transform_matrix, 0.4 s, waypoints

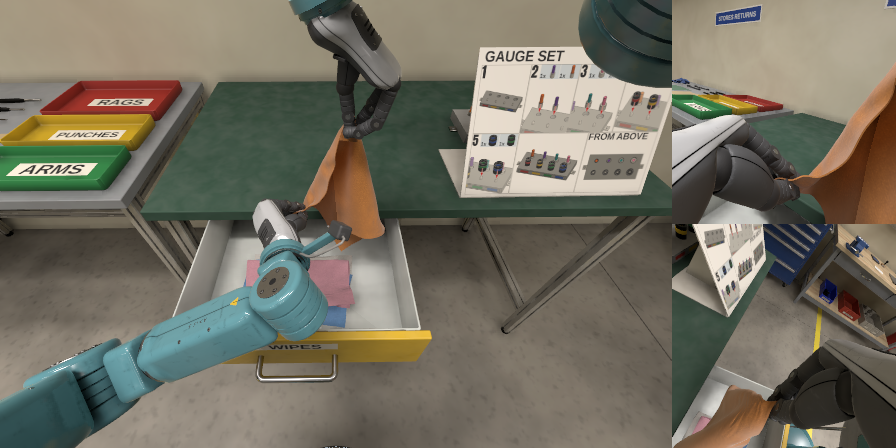R 522 -21 1105, 11 20 -97, -27 -94 -22, 0, tips 14 45 124, 22 52 126, 4 45 122. L 523 65 937, 76 -33 -56, -53 -82 -22, 0, tips 13 -42 124, 22 -50 125, 3 -48 124. Base. Head 0 49. Camera 166 0 1311, 66 0 -75, 0 -100 0
right matrix: 0.957 -0.269 0.111 0.522 -0.287 -0.937 0.201 -0.021 0.050 -0.224 -0.973 1.105; gripper: 0.000; thumb: 0.014 0.045 0.124; index: 0.022 0.052 0.126; middle: 0.004 0.045 0.122
left matrix: 0.388 -0.528 0.756 0.523 -0.467 -0.819 -0.333 0.065 0.795 -0.224 -0.564 0.937; gripper: 0.000; thumb: 0.013 -0.042 0.124; index: 0.022 -0.050 0.125; middle: 0.003 -0.048 0.124
base: 0.000 0.000 0.000
head: 0.000 0.850

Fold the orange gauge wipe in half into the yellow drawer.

right matrix: 0.996 -0.056 0.075 0.517 -0.069 -0.981 0.181 -0.027 0.063 -0.185 -0.981 1.100; thumb: 0.019 0.073 0.110; index: 0.019 0.029 0.115; middle: 0.005 0.041 0.120
left matrix: 0.355 -0.690 0.630 0.517 -0.648 -0.668 -0.366 0.091 0.674 -0.278 -0.685 0.951; thumb: 0.018 -0.070 0.110; index: 0.018 -0.029 0.116; middle: 0.005 -0.040 0.119
